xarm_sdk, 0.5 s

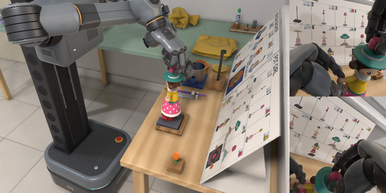R 565 -88 240, 0 -1 -100, 96 -29 0, 15, tips 18 31 123, 25 64 124, 6 62 124, -14 42 56. L 560 -34 149, 3 -74 -67, -100 -4 0, 0, tips 17 -34 123, 25 -59 126, 6 -44 66, -13 -42 58. Base. Camera 836 -779 680, -39 70 -60, 88 47 -3
right.set_servo_cartesian([565.3, -88.1, 239.7, -179.9, 0.5, 73.1])
right.set_gripper_position(132)
right.move_thumb(17.7, 31.5, 123.2)
right.move_index(25.1, 64.0, 124.3)
right.move_middle(5.6, 61.7, 124.2)
right.move_ring(-13.5, 42.5, 56.2)
left.set_servo_cartesian([559.8, -34.0, 149.0, -179.9, -47.8, -87.8])
left.set_gripper_position(4)
left.move_thumb(16.6, -34.4, 123.3)
left.move_index(24.5, -58.6, 125.5)
left.move_middle(5.6, -43.9, 65.6)
left.move_ring(-13.4, -41.7, 58.4)
base.move(0.0, 0.0, 0.0)

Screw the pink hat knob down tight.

right.set_servo_cartesian([566.1, -87.4, 240.5, -179.9, 0.2, 59.0])
right.set_gripper_position(5)
right.move_thumb(26.7, 69.6, 103.2)
right.move_index(23.0, 44.7, 117.2)
right.move_middle(5.6, 43.1, 114.5)
right.move_ring(-13.4, 42.5, 56.2)
left.set_servo_cartesian([559.4, -34.2, 149.0, -179.9, -47.8, -87.8])
left.set_gripper_position(0)
left.move_thumb(17.6, -41.5, 121.3)
left.move_index(23.5, -48.6, 122.3)
left.move_middle(5.6, -45.0, 64.6)
left.move_ring(-13.4, -42.7, 57.4)
